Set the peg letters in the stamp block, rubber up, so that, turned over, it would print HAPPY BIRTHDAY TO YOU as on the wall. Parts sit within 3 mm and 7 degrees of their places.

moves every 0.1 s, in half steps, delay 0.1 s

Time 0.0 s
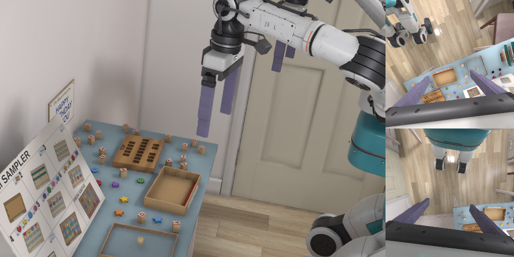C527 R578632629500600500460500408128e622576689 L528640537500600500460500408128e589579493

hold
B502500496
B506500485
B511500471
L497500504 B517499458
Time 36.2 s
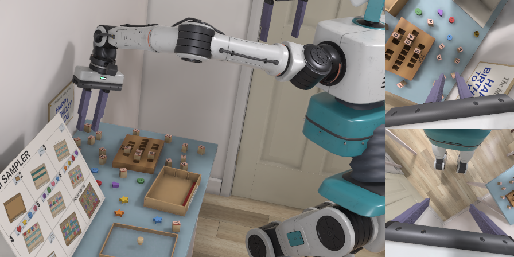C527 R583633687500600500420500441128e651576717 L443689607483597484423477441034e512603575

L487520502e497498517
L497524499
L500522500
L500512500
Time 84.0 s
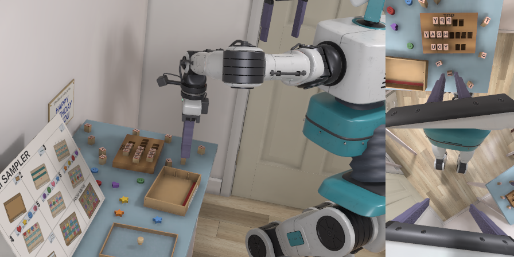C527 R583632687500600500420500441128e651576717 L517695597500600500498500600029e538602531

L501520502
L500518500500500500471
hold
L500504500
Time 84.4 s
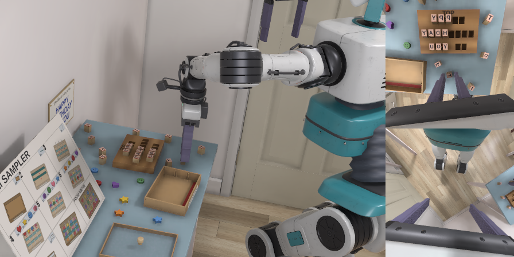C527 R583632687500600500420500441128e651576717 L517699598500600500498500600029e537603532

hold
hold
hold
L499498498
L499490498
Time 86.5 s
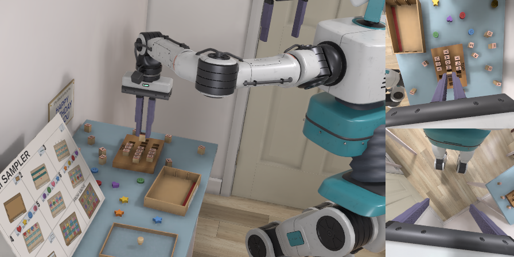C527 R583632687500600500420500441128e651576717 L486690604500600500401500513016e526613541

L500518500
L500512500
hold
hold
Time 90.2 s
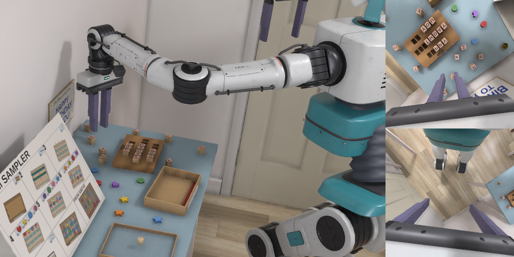C527 R583632687500600500420500441128e651576717 L451690611501600500446501416029e512629568

L475514503499480503500
L492524502
L498526501
L500520500
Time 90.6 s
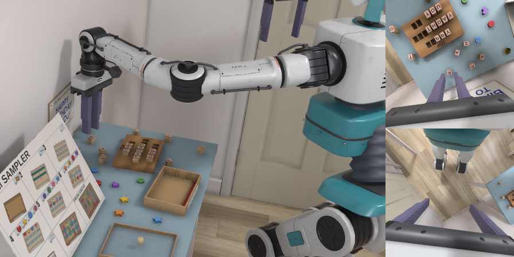C527 R583632687500600500420500441128e651576717 L448694611500600500453500411029e512631572

L500512500
hold
hold
L500508500
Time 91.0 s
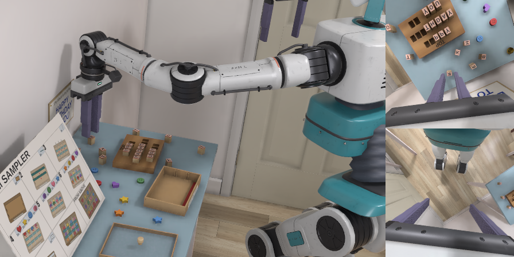C527 R583632687500600500420500441128e651576717 L448695612500600500453500412029e512631571

L502516499
L502520499
L500518500500500500471
L500510500
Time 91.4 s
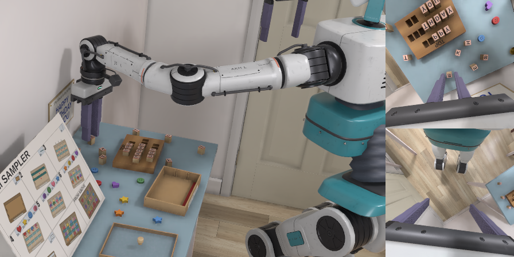C527 R583632687500600500420500441128e651576717 L449699611500600500453500412029e512632571

L500504500
hold
hold
hold
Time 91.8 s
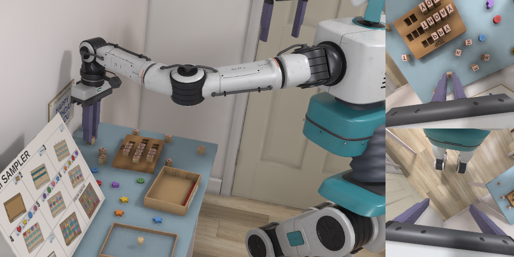C527 R583632687500600500420500441128e651576717 L449700611500600500453500412016e512632571

L500498500
L500492500
L500480500
L504462500500502500500
L511448499500508500500
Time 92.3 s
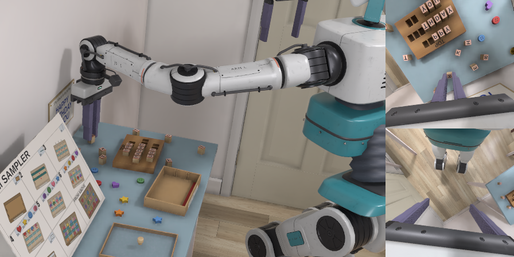C527 R583632687500600500420500441128e651576717 L449696611500600500453500412016e512631571

L528454498500526500500
L549470496500546500500
L573486494499566498500
L590496492501580497500
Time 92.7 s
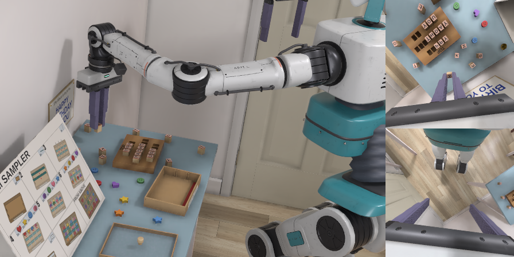C527 R583632687500600500420500441128e651576717 L457688611499600500432499427016e515627560

L599502493501588497500
L599502494501588497500
L589502495501578497500
L573502494501566497500
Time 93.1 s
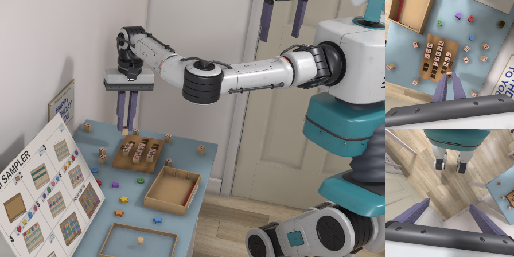C527 R583632687500600500420500441128e651576717 L480688609499600500400499490016e522618546

L547500497501544497500
L524502499499522498500
L509514500499508498500
L502524499
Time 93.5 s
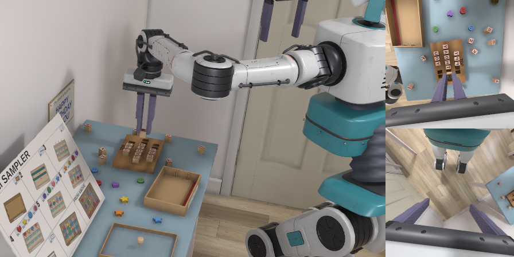C527 R583632687500600500420500441128e651576717 L487689609500600500401500512016e524615543

L500524500
L500518500
hold
L498502501
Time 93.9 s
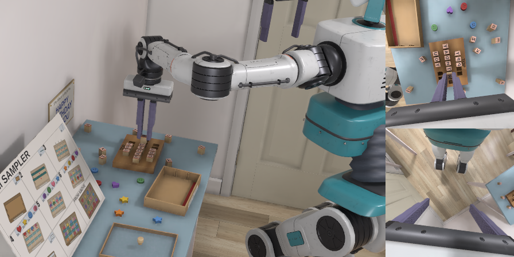C527 R583632687500600500420500441128e651576717 L487693608500600500401500512016e523615544

hold
hold
hold
L500504500
L500508500
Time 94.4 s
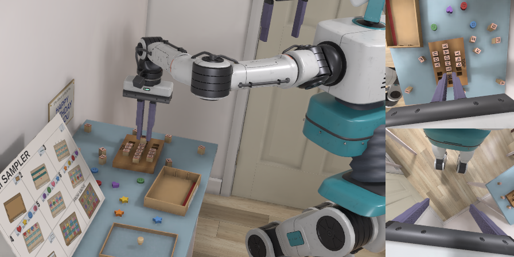C527 R583632687500600500420500441128e651576717 L487693609500600500401500512016e523615544

L500510500
L500514500
L500518500
L502520499
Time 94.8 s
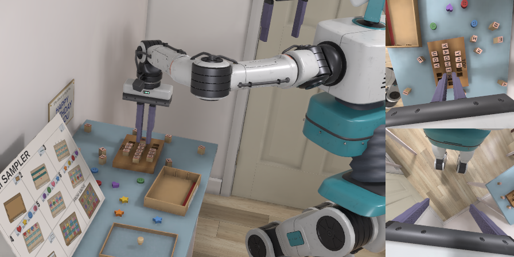C527 R583632687500600500420500441128e651576717 L487696608500600500401500512016e523616544

L504528498
L505536497
L505534497
hold
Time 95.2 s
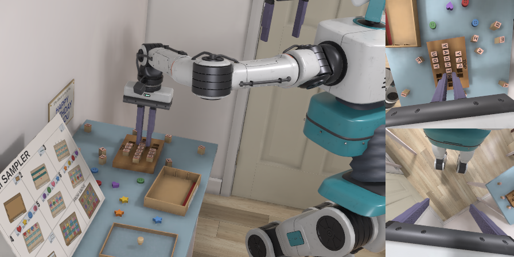C527 R583632687500600500420500441128e651576717 L487697608499600500401499512016e523616544

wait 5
L502516499
L502504499499502498510
L500502500499502498507
hold
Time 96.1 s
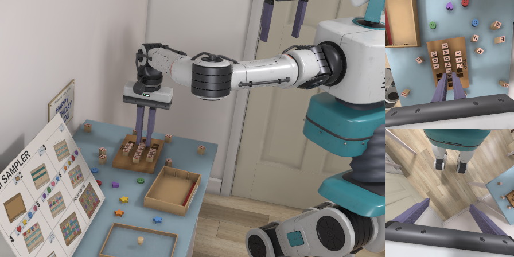C527 R583632687500600500420500441128e651576717 L487697608500600500401500513026e523616544

hold
L500496500
L500488500
L504476503
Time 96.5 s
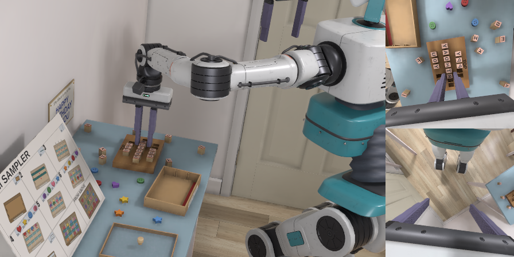C527 R583632687500600500420500441128e651576717 L487696608500600500401500513023e523616544

L513466514500506500500
L526464527500512500506
L549478552500522500500
L566494568500530500500
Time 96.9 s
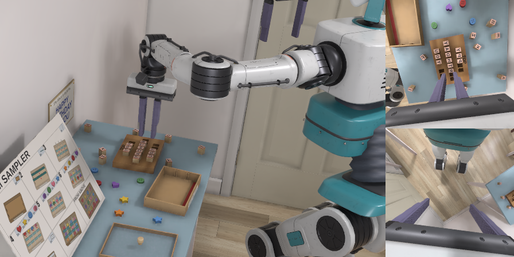C527 R583632687500600500420500441128e651576717 L493689615500600500403500522023e522617546

L563500563500528500500
L548502548500522500500
L526514527499512498500
L509526509499504498500
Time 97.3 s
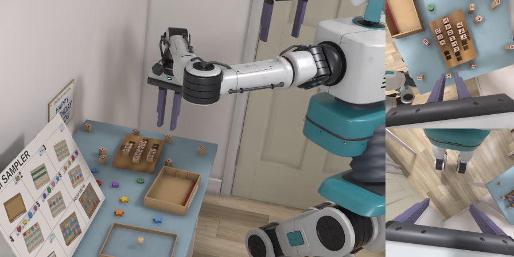C527 R583632687500600500420500441128e651576717 L504690625499600500407499538029e518624552

L500528500
L500522500
L500512500
hold
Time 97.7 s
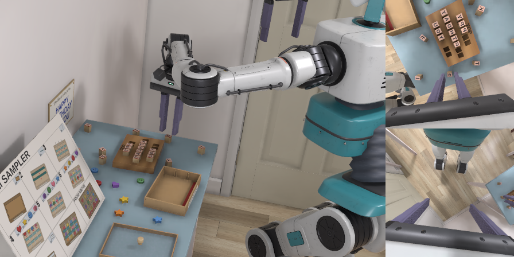C527 R583632687500600500420500441128e651576717 L504695626500600499408500538029e518625552

hold
hold
L500508500
L500516500
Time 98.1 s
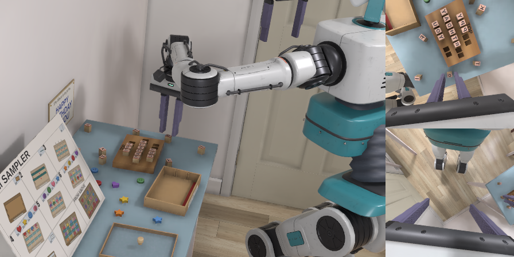C527 R583632687500600500420500441128e651576717 L504696626500600500408500538029e518625552

L500520500
L500520500
L500512500e497490499
Le501490497
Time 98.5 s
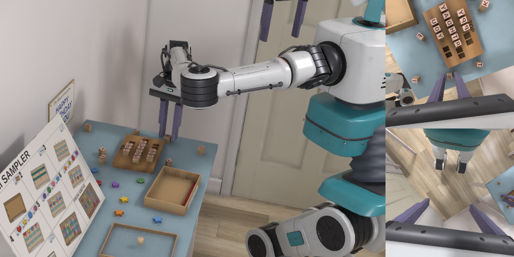C527 R583632687500600500420500441128e651576717 L504700626500600499408500538029e518625553

hold
L502500499500500500471
L500500500
hold
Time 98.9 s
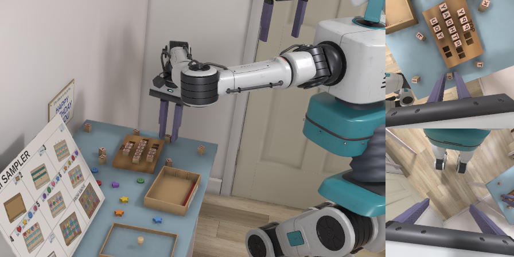C527 R583632687500600500420500441128e651576717 L504699626500600500408500538029e518624552

hold
hold
hold
L500498500
L500492500
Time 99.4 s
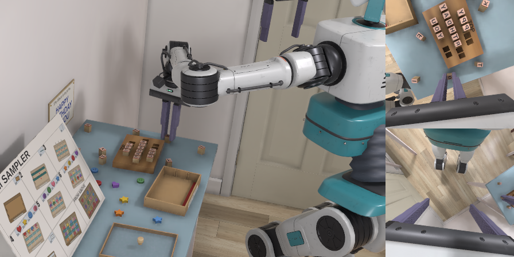C527 R583632687500600500420500441128e651576717 L504699626500600500408500538016e518624552

L500480500
L498462496
L494448487500496500500
L485456465500486500500
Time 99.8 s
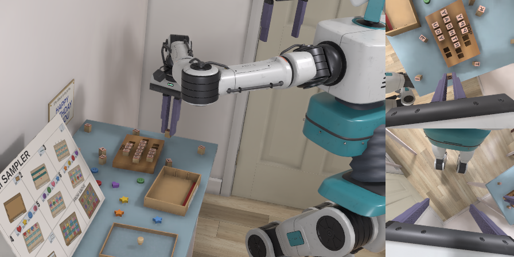C527 R583632687500600500420500441128e651576717 L503692624500600500407500537016e519622551

L475470443500476500500
L469486431499472498500
L466496430499472498500
L476500450500478500500
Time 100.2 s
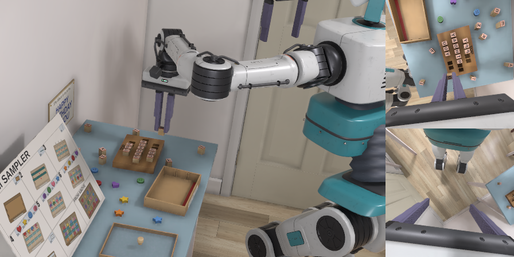C527 R583632687500600500420500441128e651576717 L497688610500600500402500518016e525613541

L489504472501488502500
L496514487
L498524496
L498522501
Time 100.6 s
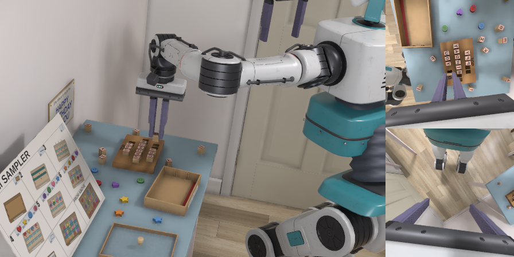C527 R583632687500600500420500441128e651576717 L495690606500600500401500513016e527611539

L500518500
L502510499
hold
hold
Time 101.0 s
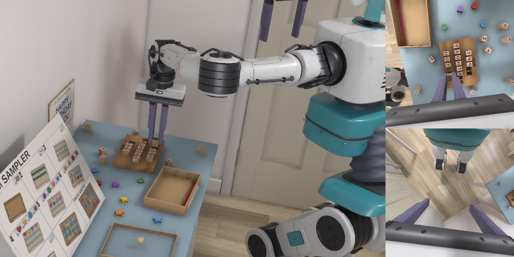C527 R583632687500600500420500441128e651576717 L495693606500600500401500513016e527611539

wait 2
L498504501
L498508501
L500512500
L500514500
L500516500
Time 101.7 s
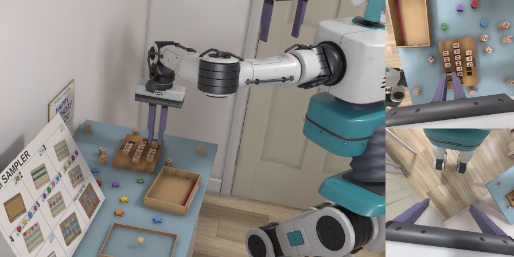C527 R583632687500600500420500441128e651576717 L495695607500600500401500513016e527612540

L502520499
L504532498
L506534499499500498500
L506530499
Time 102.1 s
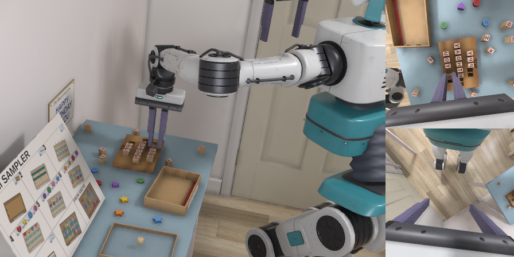C527 R583632687500600500420500441128e651576717 L495697606499600500401499513016e526612540

hold
hold
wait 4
L504516498
L502504499501500497510
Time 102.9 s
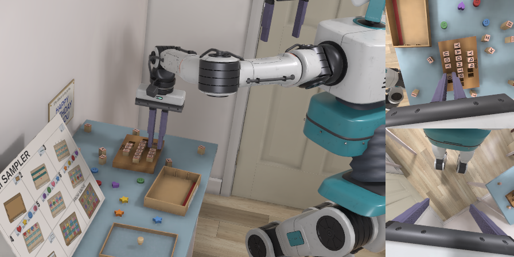C527 R583632687500600500420500441128e651576717 L495697606499600500401499512016e527612540

L500502500501500497507
hold
hold
hold
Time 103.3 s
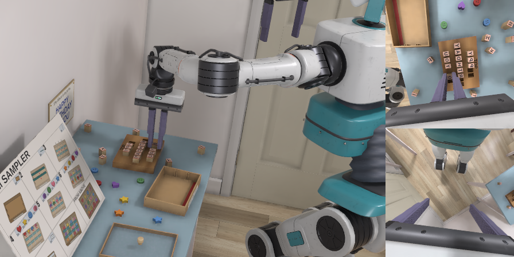C527 R583632687500600500420500441128e651576717 L495697606500600500401500512026e527612540

hold
L500498500
L500488500
L503478501
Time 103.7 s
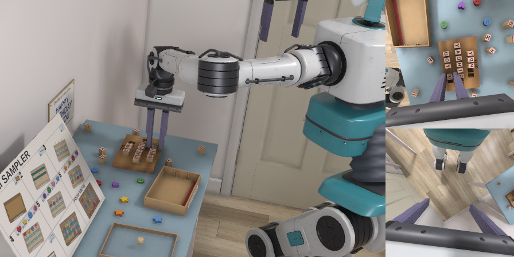C527 R583632687500600500420500441128e651576717 L495697606500600500401500512023e527612540

L514468502498506501500
L530464508500514500506
L564476518500528500500
L596492525500540500500
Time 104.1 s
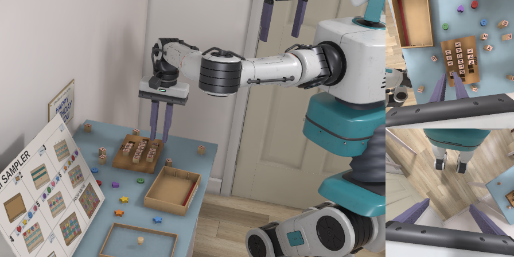C527 R583632687500600500420500441128e651576717 L503690608500600500403500524029e528610538

L611500529499548498500
L611500529499548498500
L586500523500538500500
L557504512502524499500
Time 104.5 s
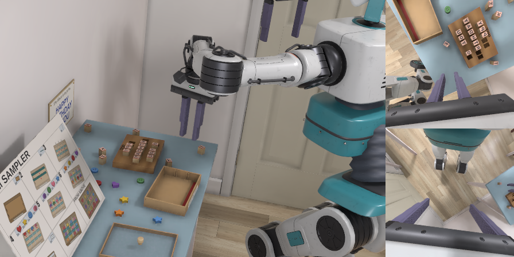C527 R583632687500600500420500441128e651576717 L526689614499600500416499555029e527611540

L528516507501512497500
L511526504
L503526501
L500520500
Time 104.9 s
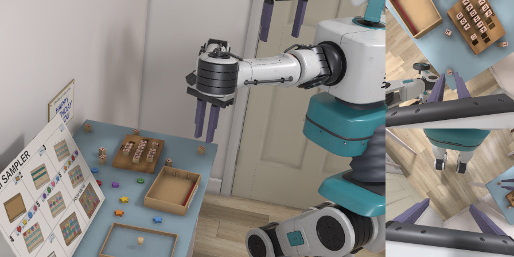C527 R583632687500600500420500441128e651576717 L530693615500600500420500559029e526612541

hold
L500504500
hold
hold
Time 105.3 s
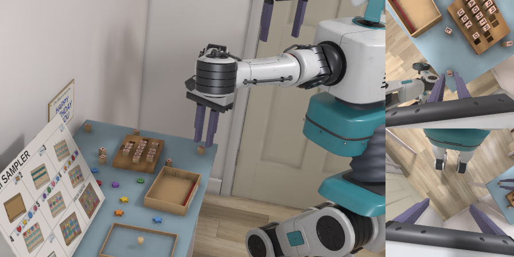C527 R583632687500600500420500441128e651576717 L530695615500600500419500559029e526613541

L498508501
L498516501500502500500
L498520501
L500518500500500500471
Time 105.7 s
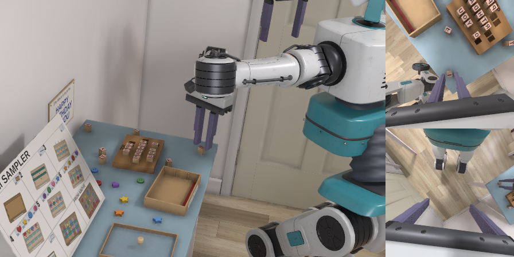C527 R583632687500600500420500441128e651576717 L529699615500600500420500560029e525613542

L500510500
hold
L500500500
hold
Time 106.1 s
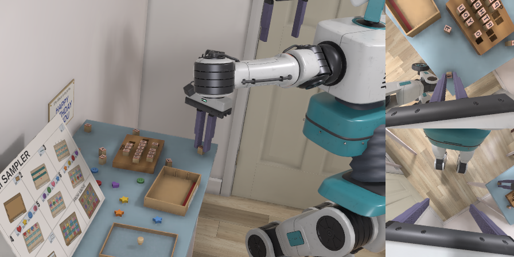C527 R583632687500600500420500441128e651576717 L529699615500600500420500560016e525614542

hold
L499498498
L499490498
L498478501
L494458501500498500500
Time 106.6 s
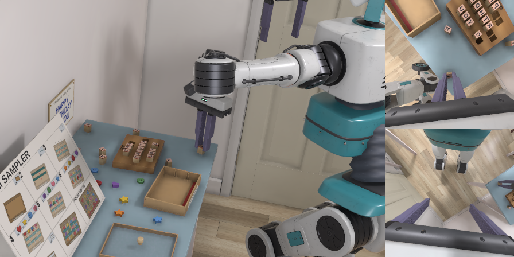C527 R583632687500600500420500441128e651576717 L529698615500600500420500560016e525613541

L484446499500494500500
L454458498500484500500
L420476496500472500500
L394490496499462498500
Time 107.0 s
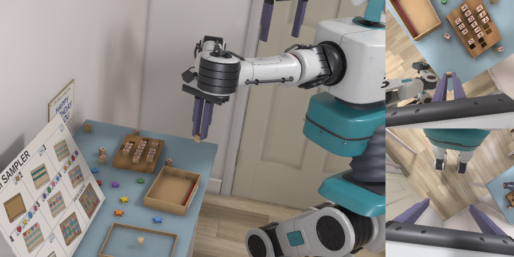C527 R583632687500600500420500441128e651576717 L522688615500600501415500552016e527611540

L378498495498456501500
L378502495499458503500
L391502495499462503500
L423502497499472503500
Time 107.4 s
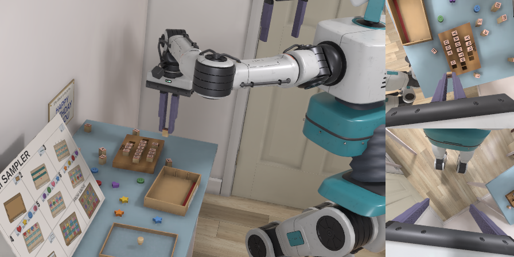C527 R583632687500600500420500441128e651576717 L496688613501600500403501523016e523616545

L455502499499484503500
L479512499
L493522499
L500524500
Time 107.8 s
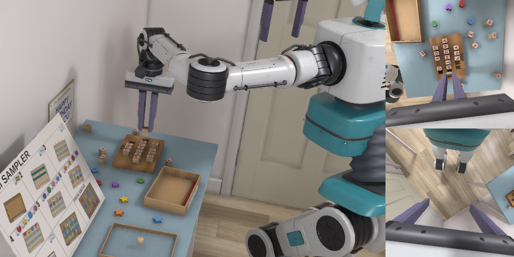C527 R583632687500600500420500441128e651576717 L487689613500600500401500512016e521618547

L501520502
hold
L500504500
hold
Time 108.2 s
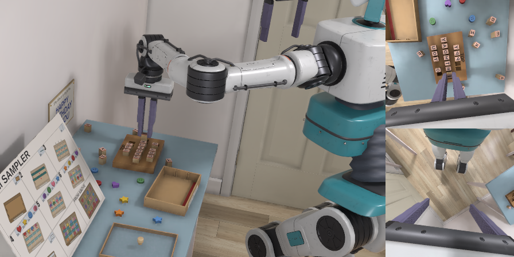C527 R583632687500600500420500441128e651576717 L487693613500600500401500512016e521619547

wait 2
L502502499
L504506498
L502512499
L500516500
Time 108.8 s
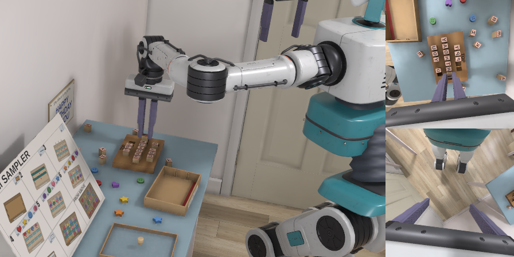C527 R583632687500600500420500441128e651576717 L488694613500600500401500512016e521619547

L500518500
L502520499
L504528498
L505534497
